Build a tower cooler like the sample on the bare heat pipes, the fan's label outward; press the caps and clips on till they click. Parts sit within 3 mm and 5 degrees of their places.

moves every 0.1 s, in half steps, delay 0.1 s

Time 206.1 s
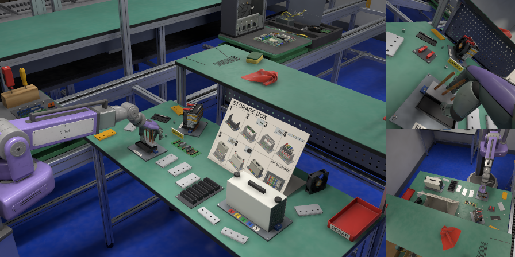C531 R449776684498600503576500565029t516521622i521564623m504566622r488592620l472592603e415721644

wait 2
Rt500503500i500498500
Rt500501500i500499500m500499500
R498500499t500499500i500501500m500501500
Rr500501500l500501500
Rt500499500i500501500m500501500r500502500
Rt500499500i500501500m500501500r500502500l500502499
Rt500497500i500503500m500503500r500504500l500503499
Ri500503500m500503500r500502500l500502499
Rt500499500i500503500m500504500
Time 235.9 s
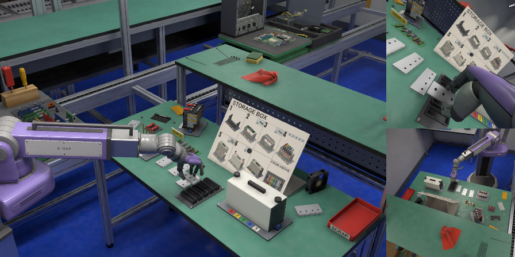C531 R496763602501600500578499563029t515521621i521564623m504567623r487591620l474585605e453711576

R439474600
R439476600
R439476600
R439474600
R441474600
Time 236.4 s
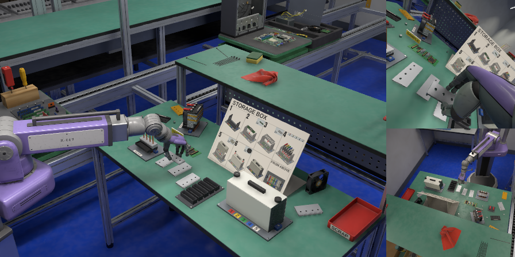C531 R481757628501600501578499563029t515521621i521564623m504567623r487591620l474585605e439706597

R440476598
R439474600
R438474598
R440476598502500501500
R444478595
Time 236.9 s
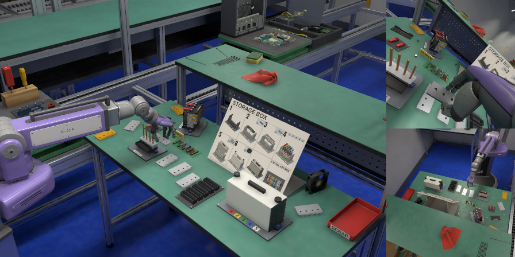C531 R465750656501600501578499563029t515521621i521564623m504567623r487591620l474585605e424700621

R445480592
R448484586502500500500
R452490578
R456498571
R464506561
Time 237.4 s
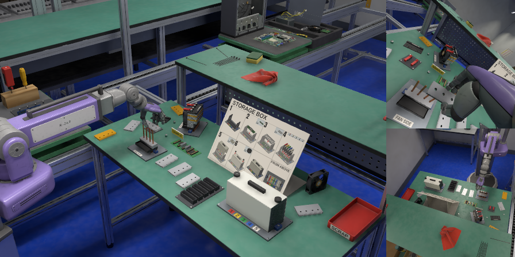C531 R452747678501600502578498562029t515521621i521564623m504567623r487591620l474585605e415698639

R475514539
R485518520
R495514505
hold
hold
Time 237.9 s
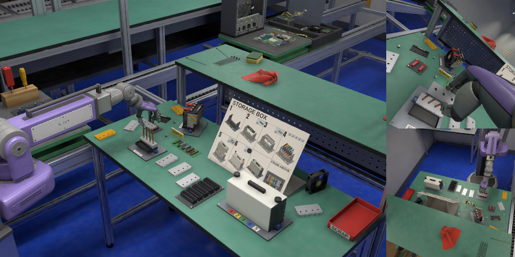C531 R449751684501600502578498563029t515521621i521564623m504567623r487591620l474585605e412701644

R500498498
hold
hold
hold
R501498498
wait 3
R500506498500502500500
R502512500
R502514500
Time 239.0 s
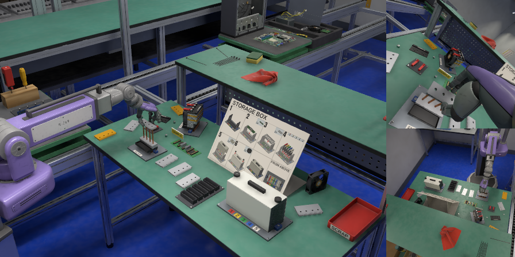C531 R449752684501600502578498562029t515521621i521564623m504567623r487591620l474585605e412702644

R500512500
R500510498
R500508498
R500504498
hold
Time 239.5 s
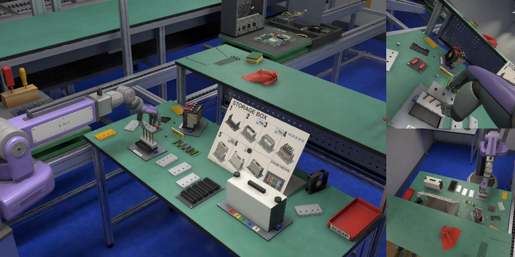C531 R449755684501600502579498562029t515522621i521564623m504567623r487591620l474585605e412704644

hold
R500508498
R500520498
R500534498
R500542498
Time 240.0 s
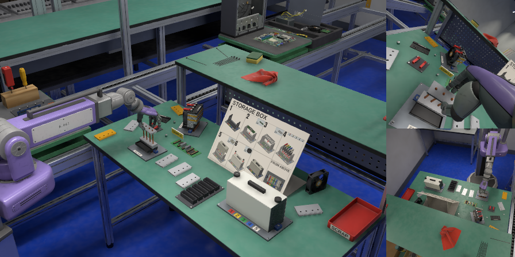C531 R449759684501600502579498562029t515522621i521564623m504567623r487591620l474585605e412707644

R500548498
R500550500
R500546500
R500536498
R500526498
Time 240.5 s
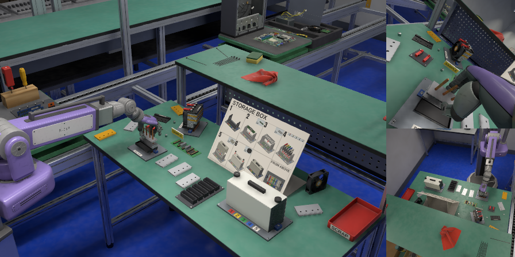C531 R449770684501600502578498562029t515522621i521565623m504567623r487591620l474585605e413717644

R500518498
hold
hold
R501500498
hold
hold
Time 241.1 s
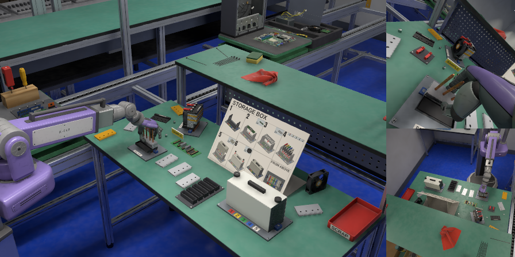C531 R449773684501600502579498562029t515522621i521565623m504567623r487591620l474586605e413719644

R500498498t500503500i500497500l499502500
Rt501500500i500501500m500499500l501500500
Rt500499500m500501500r500501500l501500500
Rl500501500
Rt500499500i500501500m500502500r500502500
Rt500499500i500502500m500502500r500502500l500502499
Rt500495500i500505500m500505500r500505500l500504499
Rt500491500i500511500m500511500r500506500l499507498
Rt500489500i500515499m500513500r500510499l498508497
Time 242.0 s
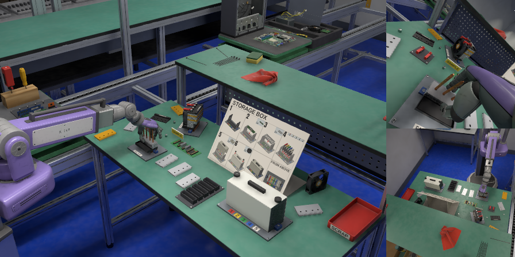C531 R449773684501600502579498562038t515517622i521570624m504572623r487596620l474589604e413719644

Ri500512499m500510500r500506499
Rt500497500r500506499l499502499
Rr500503500l499499500
Rt500502501r500501500l500498501
Rr500498500l500498501
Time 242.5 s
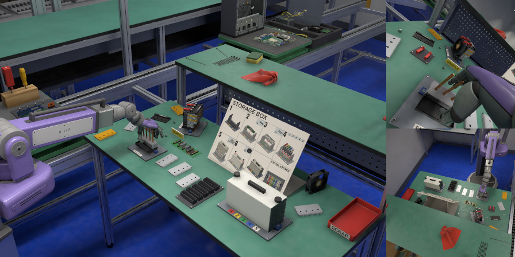C531 R449773684501600502579498562060t515509622i521584623m504584623r487606619l472594602e413719644

Rt501502500r500497500l500497501
Rr500497500l500498501
Rt500501500l500498501
Rr500498500l500498501
Rr500497500
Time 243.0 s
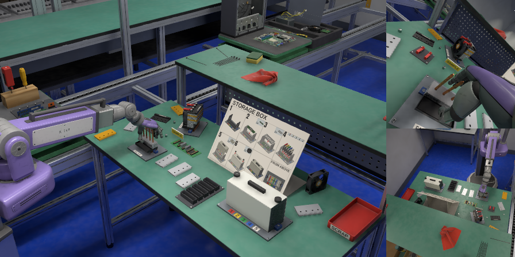C531 R449773684501600502579498562057t515511622i521584623m504584623r487601620l472591603e413719644

Rl500498501
Rr500497500l500498501
Rl500498501
Rr500497500l500498501
Rl500498501
Rr500497500l500498501
Rr500497500
Rr500497500
Rr500497500
hold
Rr500497500
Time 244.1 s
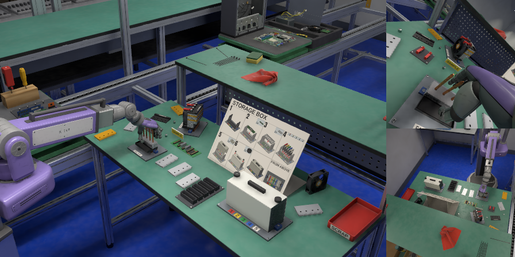C531 R449773684501600502579498562057t515512622i521584623m504584623r487591620l472586605e413719644

Rr500497500
Rr500497500
Rr500497500
Rr500497500
Rr500497500
Rr500497500
R498498499
R497496497
R497480497
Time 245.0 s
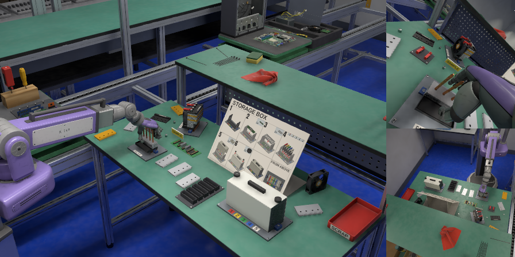C531 R449773684501600502579498562057t515512622i521584623m504584623r487584620l472586605e412719644

R497458497
R500434498
R500416498
R505406495500496502500
R509408487500488502500
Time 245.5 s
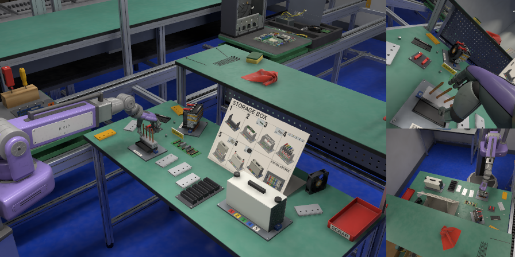C531 R449761683501600502579498562057t515512622i521584623m504584623r487584620l472586605e412709644

R519434479500478500500
R527474468500468500500
R534506464500462500500
R536522462500460500500
R536526462500460500500
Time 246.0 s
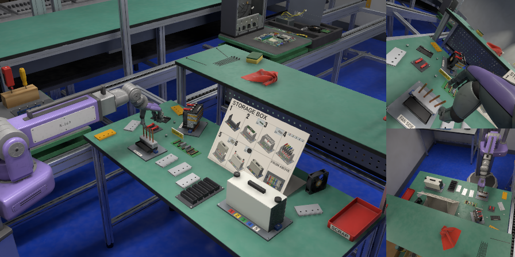C531 R453749678500600502564499577057t515512622i521584623m504584623r487584620l472586605e420699636

R534528462500460500500
R534528462500460498500
R534528462500460498500
R534526462500460500500
R536528462500460500500
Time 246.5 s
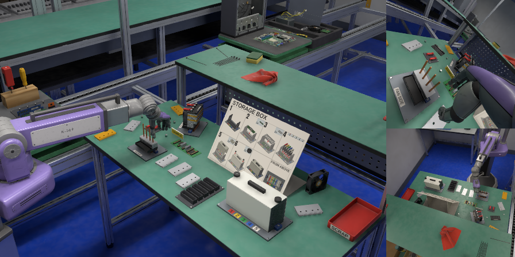C531 R463757668500600502530498595057t515512622i521584623m504584623r487584620l472586605e439706625

R534528462500460500500
R534528462500460500500
R534526462498460499500
R534528462498460499500
R534528462500458500500
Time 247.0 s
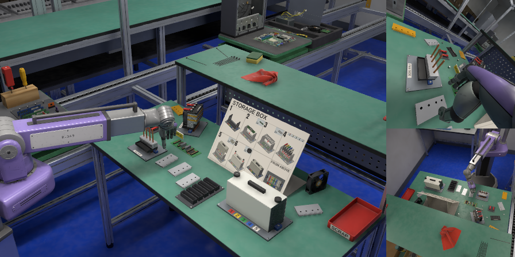C531 R471763659499600502499498600057t515512622i521584623m504584623r487584620l472586605e452711619

R536528462500458500500
R534526464500460500500
R534528462498460500500
R532528463498460500500
R534526464500462500500
